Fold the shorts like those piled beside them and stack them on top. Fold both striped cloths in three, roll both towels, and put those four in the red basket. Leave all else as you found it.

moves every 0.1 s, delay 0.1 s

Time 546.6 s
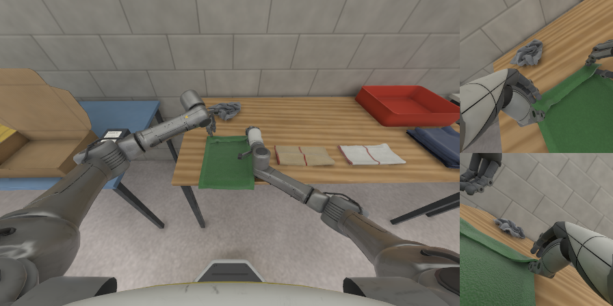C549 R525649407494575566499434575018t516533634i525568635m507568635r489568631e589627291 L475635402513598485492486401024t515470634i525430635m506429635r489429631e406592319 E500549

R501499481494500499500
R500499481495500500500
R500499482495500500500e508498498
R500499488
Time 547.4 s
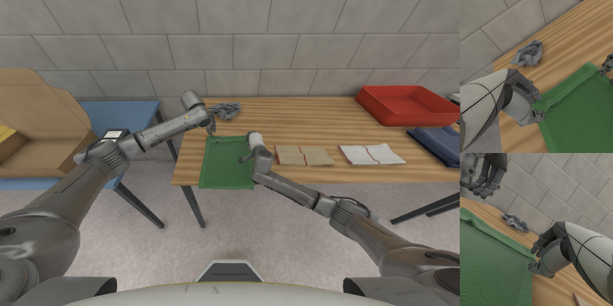C549 R525649397495582557499443582018t516533634i525568635m507568635r489568631e594627289 L475635402513598485492486401024t515470634i525430635m506429635r489429631e406592319 E500549

R498493501494499501500t500498500i500502500m500502500r500502500 L500498499504499499500t500502500i500498500m500498500r500498500
R496487502488499502500t499495500i500505500m500505500r500506500 L499498499509498499500t499505500i500494500m500495500r500494500
R494484503485499503500t499492500i500509500m500508500r500509500 L498499498511497500500t499508500i500491500m500491500r500491500
R493485502485499503500t498490500i500510500m500510500r500511500 L498500498511497500500t498510500i500489500m500490500r500490500
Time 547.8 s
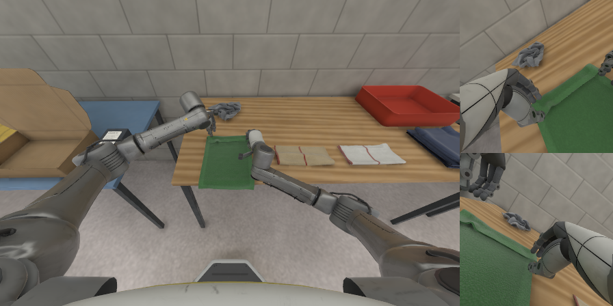C549 R524647397493586550499450586022t515532634i525570635m507570635r489570631e594624292 L475635402513599491493492401029t515472634i525427635m506427635r489427631e404594317 E500549

R494485503485498503500t498489500i500511500m500511500r500511500 L498500498511497499500t499509500i500491500m500491500r500492500
R494485503485498503500t499491500i500508500m500509500r500508500 L499499499511497499500m500495500r500495500
R494485503485499503500m500505500e497475525 L499499498511497499500
R493486505484499502500e494474526 L499501500509498500500
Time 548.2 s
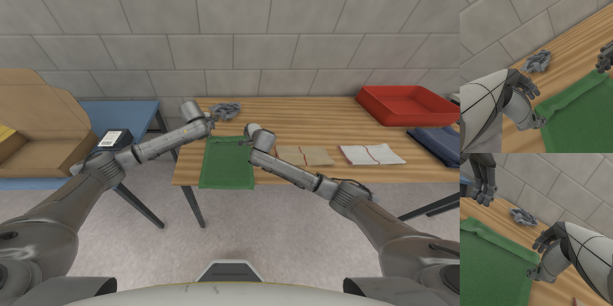C549 R521642398488594531498469595047t513519634i525583635m507583636r489584631e595616301 L475635403514599507498507400050t513482634i525416635m506416635r489416631e402599313 E500549

R493491515485498501500 L502505508501500500500
R493497527485498500500 L505509516492501500500
R493500534485498499500 L507509521487502500500
R493500533487498499500 L507508520486502501500
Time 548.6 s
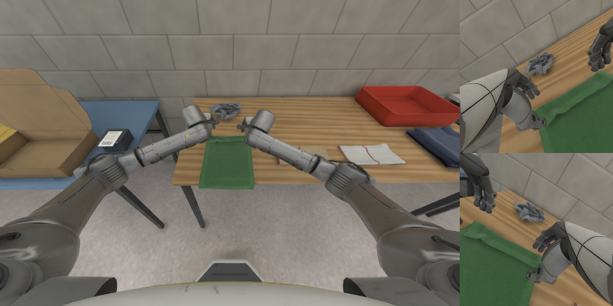C549 R518640403486599509497490599051t513517634i525584635m507585636r489585631e590606312 L475637406514599509499509400052t513483634i525415635m506415635r489415631e404600314 E500549

R495498519492499500500 L505503512491501500500
hold
R501498498
hold
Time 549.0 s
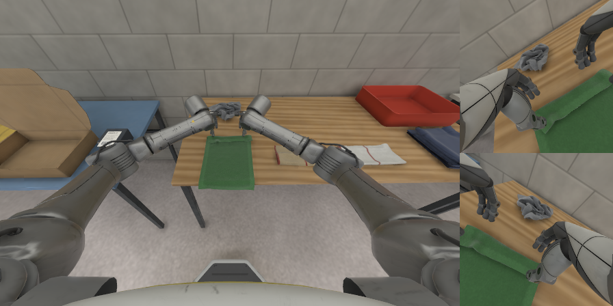C549 R516640411486599495495504600051t513517634i525584635m507585636r489585631e582598319 L477640411514599495497495400052t513483634i525415635m506415635r489415631e411595319 E500549

R501501500t501504500i500499500m500498500r500498500 L500502499t500499500i500501500m500501500r500501500
R500510501t501505500i500495500m500495500r500495500 L500511499e503502500
R500520500t501509499i500496500m500498499 L500519498
R500525500499500500500t500501500i500499500m500499500r500499500 L499524498
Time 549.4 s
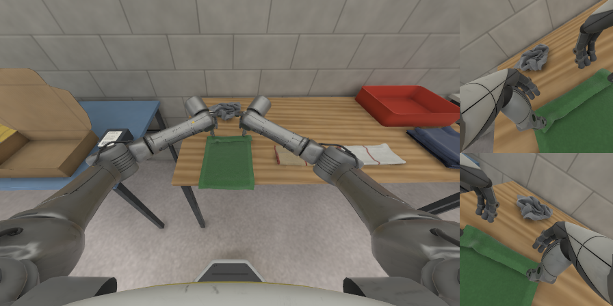C549 R516641412486599496495504600047t514520634i525583635m507583636r489583631e581599319 L477641411514599496497496400050t513482634i525416635m506416635r489416631e411596319 E500549

R500524500t500500499i500499500m500499500r500499500 L500524498500500500500
R500517499t500508499i500495500m500496500 L500517498
R501511499t500499500i500499500m500499500 L500511498
R500506499t500503500i500498500m500499500 L500506498
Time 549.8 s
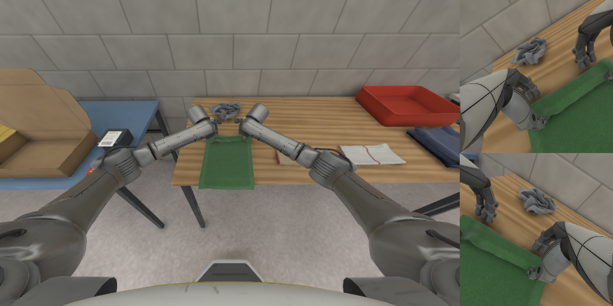C549 R516651412486599494495505600039t514524633i525579635m507580635r489580631e579602318 L477651410514599495497496400050t513482634i525416635m506416635r489416631e413599317 E500549

R500505499t499495501i500502500 L501505498
R500503498 L500503499
hold
hold
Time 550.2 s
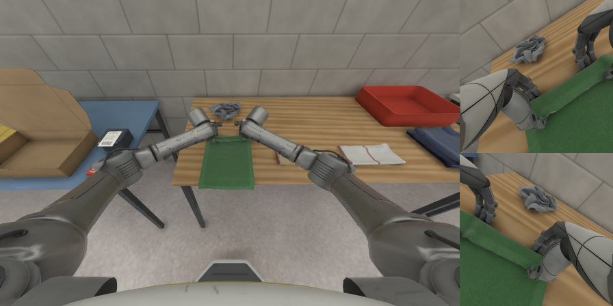C549 R516653412486599495495504600040t514523634i525579635m507579635r489580631e578604317 L477653410514599495497496400050t513482634i525416635m506416635r489416631e413601317 E500549

R500499499
Rt500503500i500499500m500498500r500498500 Lt500498500i500501500m500501500r500502500
R500499498t501506500i500495500m500495500r500495500 L500499497t501495500i500505500m500505500r500505500
R500498496502500500500r500495500 L500499496501500500500i500508500m500508500r500505500
R501498494504500500500t501505500i500495500m500495500r500495500 L500498494503499500500t501495500i500505500m500505500r500505500
R501498494506501500500i500495500m500496500r500496500e507505495 L500497493506499500500t501495500i500504500m500505500r500505500
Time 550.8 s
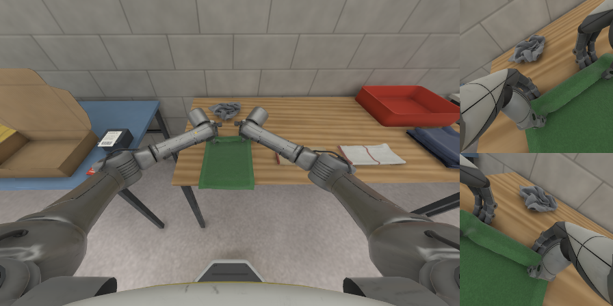C549 R516653412486599496495504600032t515527634i525576635m507575635r489576631e579604317 L477653410514599496497496400042t514479634i525421635m506421635r489420631e413601316 E500549

R500497494509502500500t501512497i499494499m500497499r500494500 L500497493509499500500i500504500r500505500
R500497493511501501500t502524493i499487497m500493498r500495500 L501497493511499500500t500500499i501500500m500500501
R500498494508501501500t502525491i499487496m500493497r500495500 L501499494508499500500t501487497i500507499m500504499r500505500
R500499497t500512496i499493498m500495499 Lt502476493i499513497m500507498r500505500
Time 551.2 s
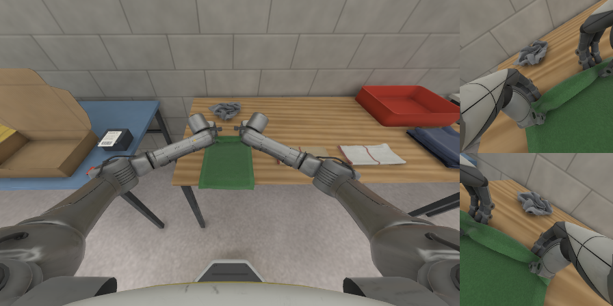C549 R516653410486599508497492600013t517539632i524568634m507570634r489570631e583608313 L477652408514599507499508400033t514474634i525425635m506425635r489426631e410605312 E500549

Rt499502499i500497499r500496500 Lt502474492i498515496m500508497
Rt498498501i500499500m500499501 Lt501486496i499509498m500506499r500503500
Rt498496502i500500501m500500501 Lt498499501i500502500m500502500r500503500
Rt498495502i500501501 L500498499t498503502i500501500m500501501r500504500
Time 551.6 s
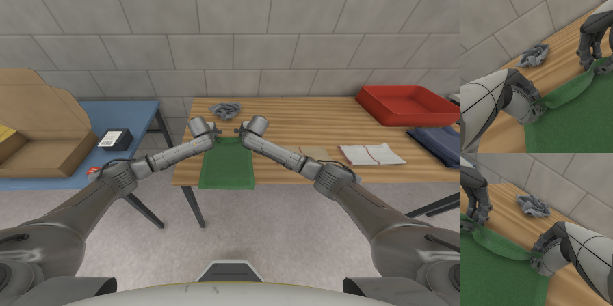C549 R516653410486598510497489599005t518544631i524565634m507567634r489565632e583609312 L477653408514599510499511401006t518455629i524435633m506432633r489431631e409607311 E500549

Rt499496502r500498500 Lt498505502i500501500r500504500
Rt499497501 L500498499t498505502i500500501r500503500
Rt499497501i500501500 Lt498505502i500499501r500502500
Rr500499500 Lr500502500
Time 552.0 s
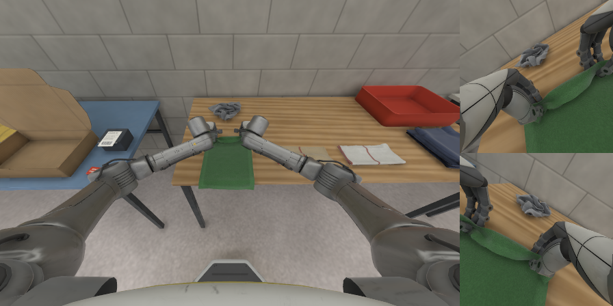C549 R516653410486598510497489599011t517539633i524566635m507567635r489563632e583609312 L477652408514599510499511401010t517460632i524435634m506433634r489435631e409607311 E500549

Lt499503501
Rt500499500 Lm500500501
Rt499493501i501504501m500504501r500509500 Lt499502501
Li501499501r500501500
Lm500501500
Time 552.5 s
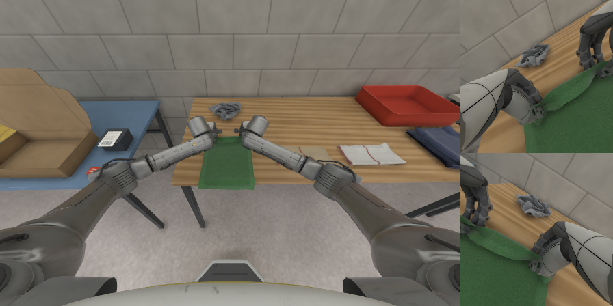C549 R516653410486598510497489599016t516535634i524567635m507568635r489564632e583609312 L477652408514599510499511401015t516464634i524434635m506433635r489437631e409607311 E500549

Rm500501500 Lr500502500
Li500501500m500502500
Rt501504500i500498500m500497500r500497500 Lt500497499i499503499m500502500
Rt501507500i500494500m500494500r500494500 Lt501487496i499509497m500505498
Lt503475491i498514495m500508497r500501500
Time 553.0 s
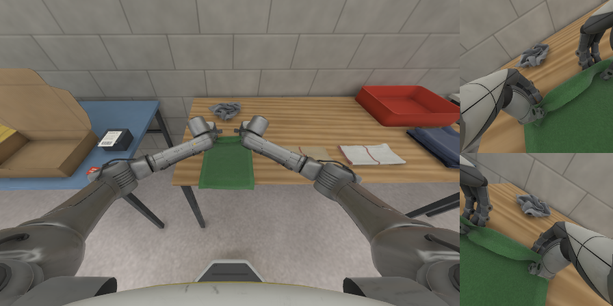C549 R516653410486598510497489599023t515531635i525570636m507570636r489571632e583609312 L477652408514599510499511401014t516464634i525434635m506435635r489439631e409607311 E500549

Rt501505500i500494500m500494500r500494500 Lt503470486i498517493m500509496
Rt501505500i500494500m500494500r500494500 Lt503473487
Rt501505500i500494500m500494500r500494500 Lt503473487i498517493m499509496r500501500
Rt501505500i500494500m500494500r500494500 Lt503474487
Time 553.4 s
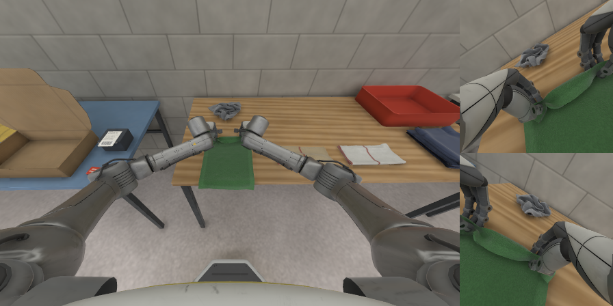C549 R516653410486598510497489599008t516538635i525563636m507563636r489563632e583609312 L477652408514599510499511401003t518456632i525438634m507438634r489440631e409607311 E500549

Rt501506499i499493499m500493499r500494500 Lt503473487r500502500
Rt501507499i499492499m500493499r500494499 Lt503473487m500510496
Rt501504499i499492498m500492498r500494499 Lt503473487i496517493
Rt502512497m499495498r500495500 Lt503473487i496518493
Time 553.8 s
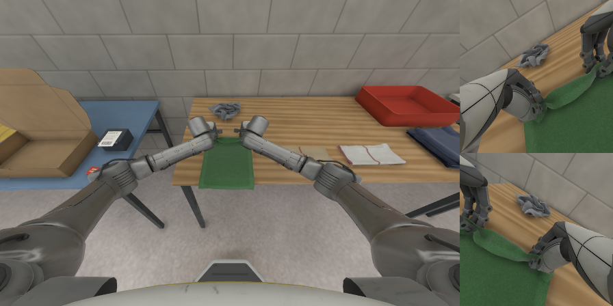C549 R516652410486598510497489599004t516538636i526558637m507559637r489556632e583609312 L477652408514599510499511401002t518456632i526438634m506437634r489442632e409607311 E500549

Rt503527490i497487494m499491495 Lt503473487
Rt505539483i495481491m498487493 Lt503472486m499510496r500501500
Rt506542480i494479490m499486492 Lt503472486i497519492
Rt505541480r500499499 Lt503472486m499511496
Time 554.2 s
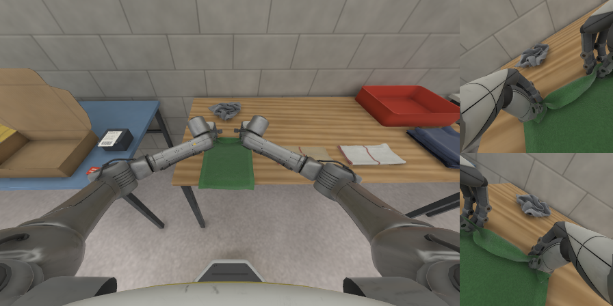C549 R516653410486598510497489599002t516539636i526556636m507558637r489552632e583609312 L477652408514599510499511401002t518456632i525438635m507438635r489442632e409607311 E500549

Rt505540480 Lt503471486
Rt505540481 Lt503471486r500501500
Rt505540481 Lt503471486
Rt505540481 Lt503471486i498520492
Rt505540481 Lt503471485
Rt505540481 Lt503470485m499511495r500501500
Rt505540481 Lt503470485
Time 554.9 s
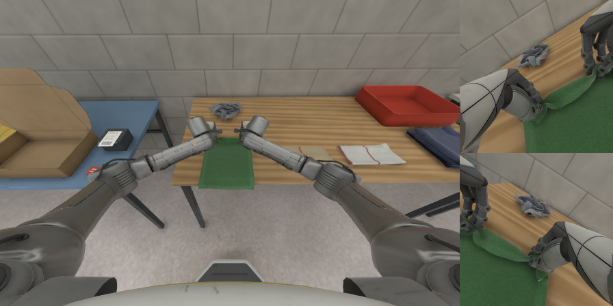C549 R516653410486598510498489599001t517540635i526556636m510558637r489552632e583609312 L477652408514599510499511401002t517457633i524439635m506439635r489444632e409607311 E500549

Rt505540481 Lt503470485
Rt505540481 Lt503470485
Rt505540481 Lt503470485
Rt505540481 L500500499t503470485
Rt505540481 Lt503470485
R500497499503500500500t505540481 L500498498503500499500t503470485
R501495497508500500500t505540481 L500495497507499499500t503470485
R501493496511501500500t505540481i494478490 L499493496511498500500t503470485e495509491
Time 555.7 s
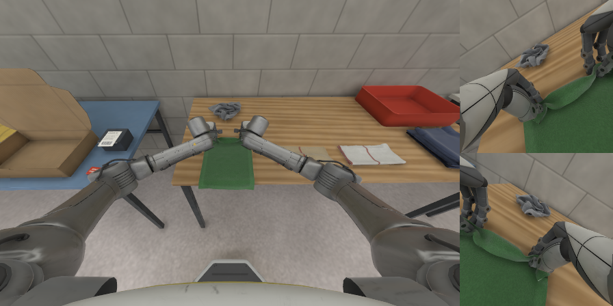C549 R516652410486598512498488599001t517540635i526556636m510559637r489552632e583610311 L477652408514598512499512401002t517457633i524439635m506439635r489444632e409607311 E500549

R502493495512502501500t505540481 L499492496513498500500t503470485
R501493496513502501500t505540481 L499493496513498500500t503470485
R501494496513502501500t505540481 L498494496513498499500t503470485
R501494496513502500500t505540481 L499494496513498499500t503470485
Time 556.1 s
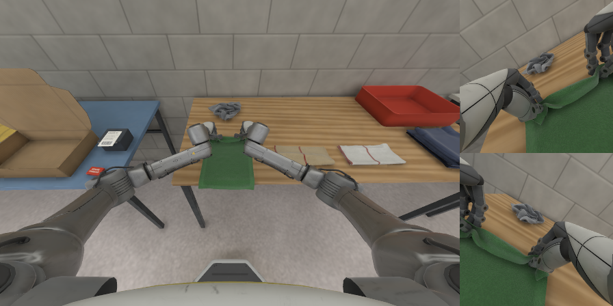C549 R517649409485595528500472596001t517540635i527556636m510559637r489552632e585615306 L477649407514595528501528404002t518456633i524438636m506439635r489444632e407612306 E500549

R502496495514502500500t505540480 L499496496513498500500t503470485
R501497495514501501500t505540480 L499498495513498500500t503470485i497521491
R501498494514501501500t505540480m496484492 L499498495514498499500t503470485r500501500
R501498495514502501500t505539480e496514484 L499498495514498499500t503470485
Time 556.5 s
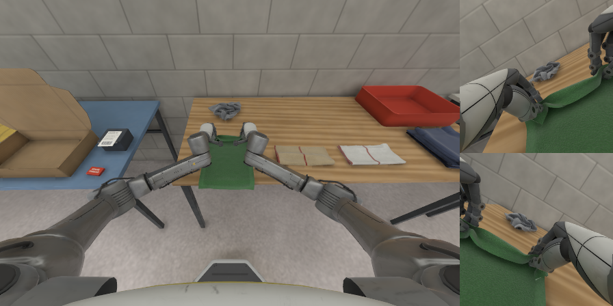C549 R517647409486588546502454589001t517540635i527556636m510559637r489552632e585622299 L477647407513588545504545411002t518456633i523438636m506439635r489444632e407619300 E500549

R501498494513502500500t505539481e495514485 L499498495514498500500t503470485
R501498495513502500500t505539481e493514485 L499498495514498500500t503470485
R502498495514502501500t505539481e492514485 L499499495514498500500t503470485
R502499496511502501500t505539481 L499499496511498499500t503470485m500511495
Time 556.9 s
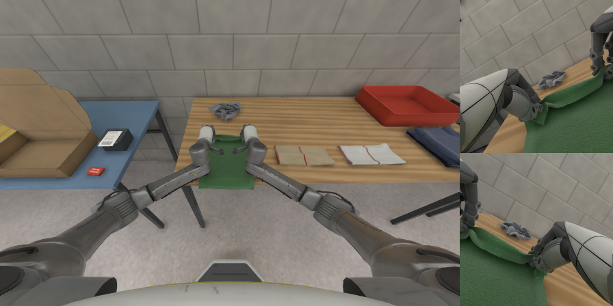C549 R517646407486578561505439579001t517541635i527556636m510560638r489552632e583628293 L476646406512578562506561421001t518456633i519438635m506440635r489445632e409626293 E500549

R501500497t505539481 Lt503470485
R501500499502500500500t505539481 Lt503470485
Rt505539481 Lt503470485
Rt505539481 Lt503470485
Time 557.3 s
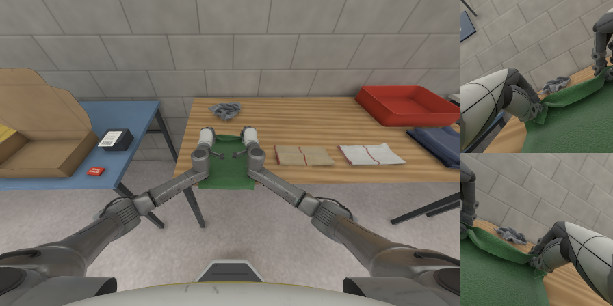C549 R517646407487571569507431572001t517541635i527557636m510560638r489552632e582631289 L476646405512571569508569428001t518456633i519438635m506440636r489445632e410629290 E500549

Rt505539481 Lt503470485
R501499497t505539481 L499499497t503470485
R501500494t505539481 L499499494t503470485
R501500491501500500500t505539481 L499500492501500500500t503470485
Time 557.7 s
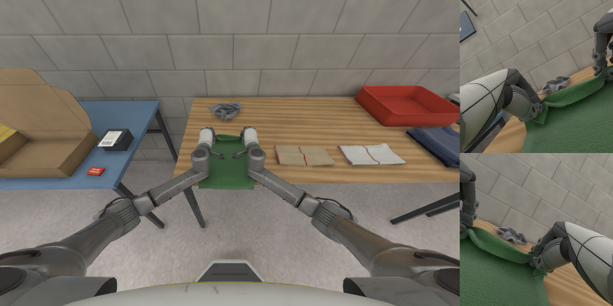C549 R517646406487571569507431572001t517541635i527557636m510560638r489552632e582631289 L476646405512571569508568428001t518456633i519438636m506439636r489445632e410629289 E500549

R501501490t505539481 L499500491t503470485
R501501490t505539481 L500500490t503470485e497501497
R501501491501500500500t505539481 L500500491501499500500t503470485
R501502490t505539481 L499502491t503470485
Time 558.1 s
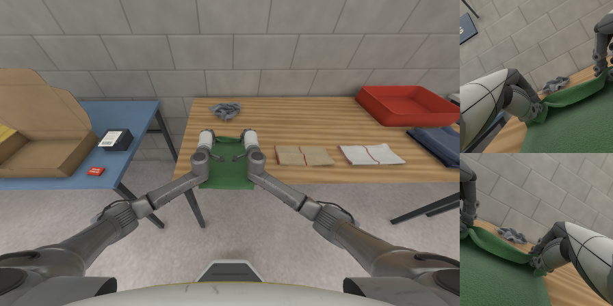C549 R517647403487570570507430572001t517541635i527557636m510560638r489552632e583633286 L476646401512571570508569428001t518456633i519438636m506439636r489445632e409630287 E500549

R501503489t505539481 L500503489t503470485
R501503488t505539481 L500503488t503470485
R501502488t505539481 L499503488t503470485
R501503490t505539481 L499504490t503470485
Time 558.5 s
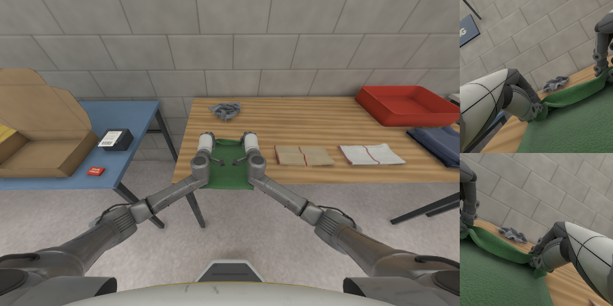C549 R517648399486570570507430571001t517541635i527557636m510560638r489552632e584635283 L476648397512570570508570429001t518456633i519438636m506439636r489445632e408631285 E500549

R501504493499500499500t505539481 L499503492499500501500t503470485
R501504495498500499500t505539481 L500503494498501501500t503470485
R501504495497500500500t505539481 L500504495497501500500t503470485
R501502496498500500500t505539481 L500503496t503470485
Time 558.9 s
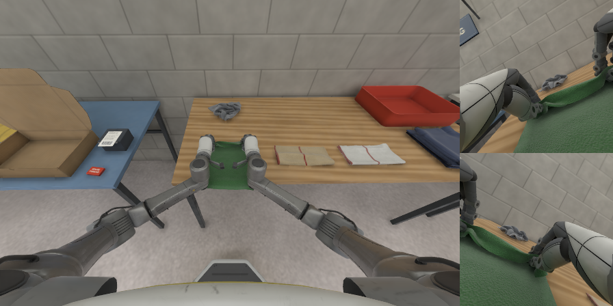C549 R517650396487571569506431572001t517541635i527557636m510560638r489552632e584636281 L476649395512572569507568427001t518456633i519438636m506439636r489445632e407632282 E500549

Rt505539481 Lt503470485
Rt505539481 L499500499t503470485
Rt505539481 Lt503470485
Rt505539481 Lt503470485
Rt505539481 Lt503470485
Rt504535483i494480491m496486492r500501500 Lt503474487i503520491m499509495r499499500
R501499498499500500500t502518492i496493496m497495495r500508500 L499499498499499500500t500489495i504510496m500502498r499493500
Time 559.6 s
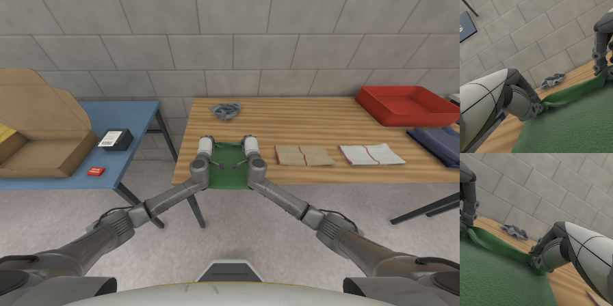C549 R517650395487572568506432573001t517541635i527557637m510560638r489552632e585636281 L476650394512572568507567427001t518455633i519438636m506439636r489445632e407632282 E500549

Rt499498498i499506498m498506497r500517502 L500498497t498506500i504498499m500494499r500488500
R500498497499500500500t498490500i501513500m498510499r500512500 L500498497499500500500t498512502i501493500m500493500r500492499
Rt498488500i500512499m498509499r500508499 Lt498513502i501492500m500493499r500491500
Rr500504499 L500499498t498510501m500496500
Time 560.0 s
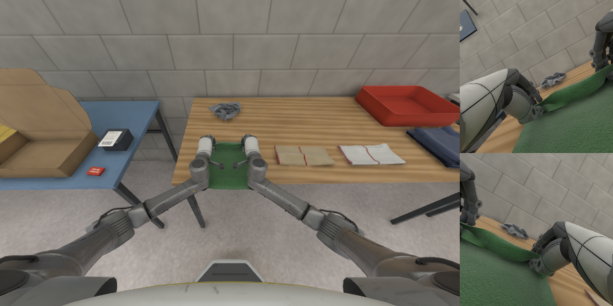C549 R518650395487573567506433574014t516536634i525566636m507567636r489566632e585636280 L476650394512573567508566426014t516463634i524434635m506433635r489435631e407633282 E500549

Rt500497500i500501500m500501500 Lt499503500i501498500m500499500
R500498499i500499500r500502500 L501499499
Rt500501500 Li500501500
Lt500499500
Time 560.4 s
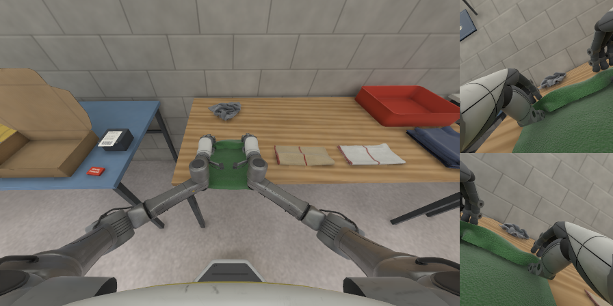C549 R518650395487573567506433574023t515531634i525570636m506570636r489570632e585636280 L476650393512573567508566426023t515469634i525430635m506430635r488430632e407633282 E500549

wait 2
R500499496497499500500e504496504 L500498496497501500500
R500499492495499499500e506496504 L500498493495501501500
R500498491495499499500 L500498491495501501500
R500498490495499500500 L500499490495500500500
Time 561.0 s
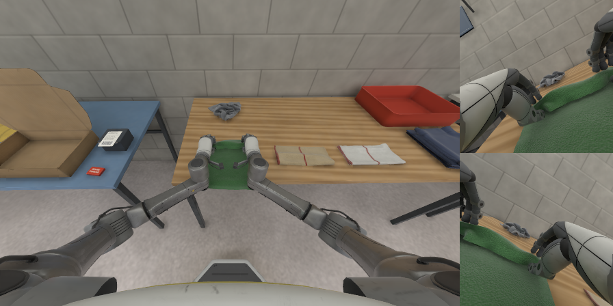C549 R518650393486576564506436577022t515531634i525570635m506570636r489570631e587635281 L476650392512576564507564423022t515468634i525431635m506430635r488430632e406632282 E500549

R501498491494499500500 L500498491494500500500e494495503
R501499490494500500500 L500498491494501500500
R500498490492499499500 L500498491492501500500
R500499489490499499500 L500499489490501501500
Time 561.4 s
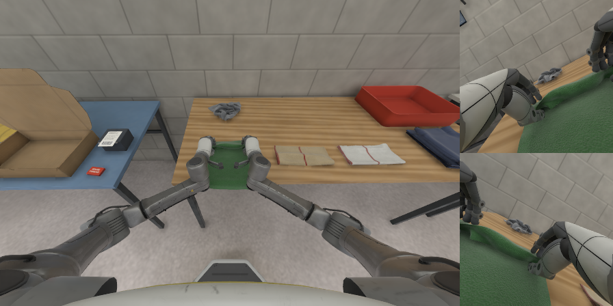C549 R518650390486580558505442581022t515531634i525570635m506570636r489570631e589634281 L476650388513581558506557418022t515468634i525431635m506430635r488430632e403631282 E500549

R500499489489498499500 L500499489489502501500
R500500488490499500500 L500499489490502501500
R500499492494499500500 L500499493494501500500
L500499496497500500500
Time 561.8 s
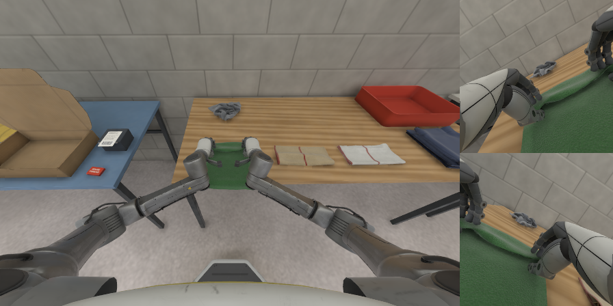C549 R518651385485588546502454589022t515531634i525570635m506570636r489570631e591632283 L476651384514588545504545411022t515468634i525431635m506430635r488430632e401628284 E500549

hold
hold
hold
hold
R501492499494500500500t499496500i500504500m500504500r500504500 L499492500495501500500t499504500i500496500m500496500r500496500
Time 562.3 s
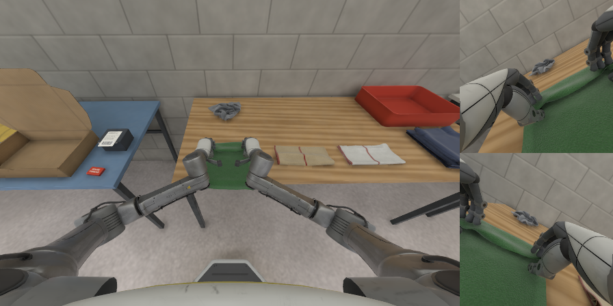C549 R518651384485589544502456590022t515531634i525570635m506570636r489570631e592632283 L476651383514589543504543410022t515468634i525431635m506430635r488430632e400628285 E500549

R501485499489499499500t499493500i500507500m500507500r500508500e506484521 L499486499490501500500t499507500i500492500m500493500r500493500
R501481499487498499500t498490500i500510500m500510500r500511500e507480525 L499482499487502500500t498510500i500490500m500490500r500490500
R501483499487498499500t498491500i500510500m500510500r500510500e505481524 L499483499487502501500t498510500i500490500m500490500r500490500
R502486504486498499500 L498485504487502501500
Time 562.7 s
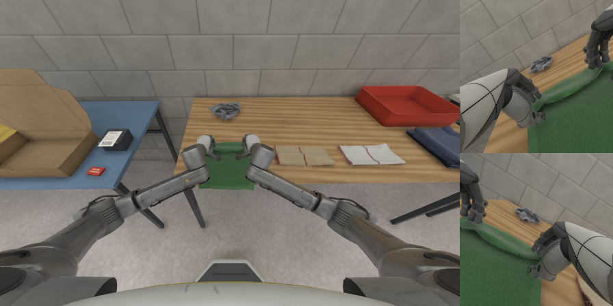C549 R518647383485593533501467594035t514525634i525576635m506577636r489577631e594627289 L476647382514594532502532405035t514475634i525424635m506424635r488423632e399623290 E500549

R501489509486498499500 L499488510486502501500
R501491513486498499500 L498490514486502501500e503474528
R502490514486498500500t500499500 L498490514486502500500
R502490514486498500500 L498491513486502500500
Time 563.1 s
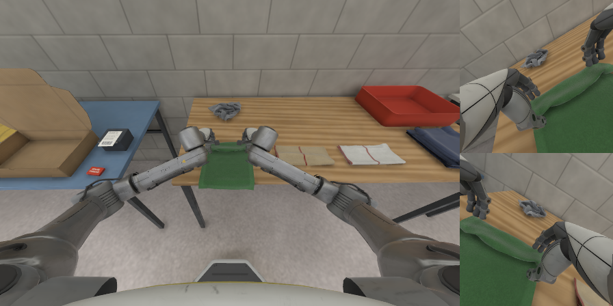C549 R519642386486598513498486599048t513519634i525583635m506583636r489583631e593619299 L475642385514598513499513401048t513481634i525417635m506417635r488416632e399614300 E500549

R501490513486498499500 L499491513486502500500
R501491513487498499500 L499490513487502501500
R501491512488498499500 L498491512487501501500
R501494507492499500500 L499494508492501500500
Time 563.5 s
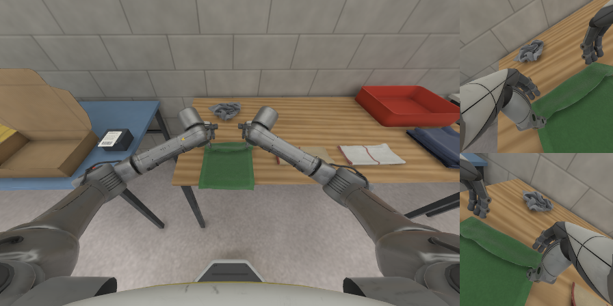C549 R519639391487599493495507600048t513519634i525583635m506583636r489583631e590610309 L475639390514599493496493400049t513482634i525417635m506417635r488416632e402605309 E500549

R500496502
hold
L500498498
R501500499501500500500t500502500i500498500m500498500r500498500 L500499498501500500500t501497500i500501500m500502500r500502500
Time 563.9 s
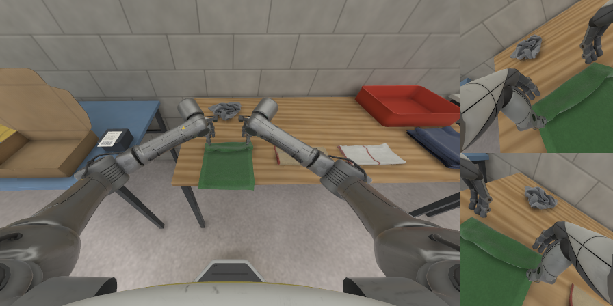C549 R519638393487598485494514599048t513519634i525583635m506583636r489584631e588606312 L474638392514598485495486401049t513482634i525417635m506417635r488416632e403602312 E500549

R501502497507501500500t501505500i500495500m500494500r500495500 L500502496507499500500t501494500i500505500m500505500r500506500
R501504494513502500500t501505500r500495500 L499504493513498500500t501494500m500505500
R500505492517502501500t501505500i500495500m500494500r500495500 L499505490516497500500t501495500i500505500m500505500r500506500
R500505492517502501500t501504500i500495500m500496500r500495500 L499505490517497500500t501496500i500504500m500505500r500504500
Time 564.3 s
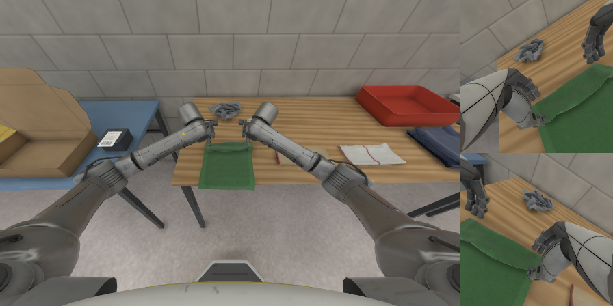C549 R520639392487599494495505600040t514522634i525579635m506579636r489579631e590610309 L474639391514599494497495400040t514477634i525421635m506421635r488421632e401605308 E500549

R500506492517503501500i500498500m500498500e506520479 L500507490517498499500t500496499i500502500m500501500
R499507493517503501500t501512498i500494499m500496499r500498500 L500507491517498499500t501487497i499507499m500504499
R499507493517502501500t500501500i500499500m500499500 L499507491517498499500t500501500i500499500m500501500e496522476
R499507492517502501500t500506498i500496499m500497499 L499506491518497500500t500495499i500503499m500503499e498521476
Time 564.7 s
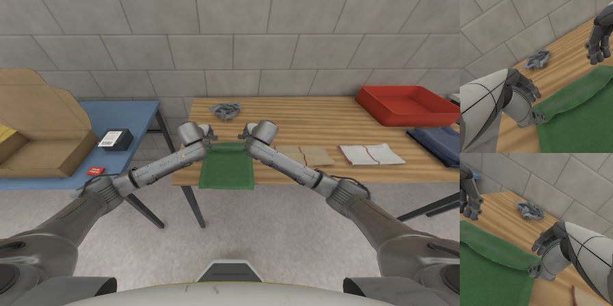C549 R520641391486597519499481598030t515528634i525574635m506575635r489575631e593618300 L474641389514597518500518402029t515470633i525425635m506425635r488425632e399614299 E500549

R500507492518502501500t499495501i500502501m500501500 L499507490518497500500t499506501i500498500m500499500
R500507493518502501500 L500507490517498499500i500500501
R500508493517502501500t499496501 L500507491517498499500i500499501
R500508494516502501500 L500508492516498499500
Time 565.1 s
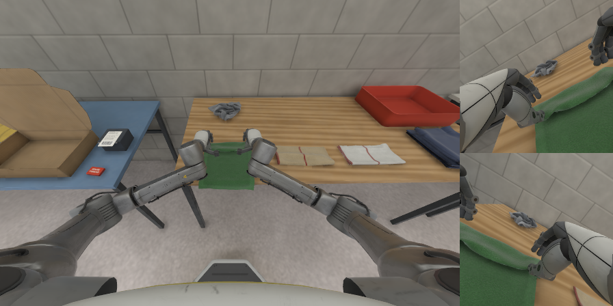C549 R520643389485590542502458591029t515528634i525574636m506574635r489575631e593627289 L473643386514590541504541409029t515471633i525426635m506426635r488425632e398623289 E500549

R500510497510502500500 L500510496511499500500
R500512500504501500500e496506494 L500512500
R499512503e497501499 L500512503
R500511503e497501500 L500511503
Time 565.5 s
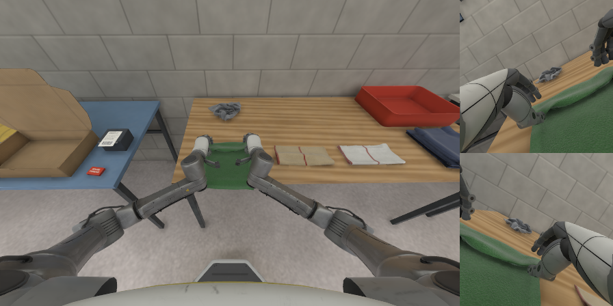C549 R519647389486582555504445583031t515527634i525574636m506574635r489575631e591633282 L473647386513582555505555417031t515473634i525426636m506425635r488425632e400630281 E500549

R500506501 L500506501
hold
hold
R500499499
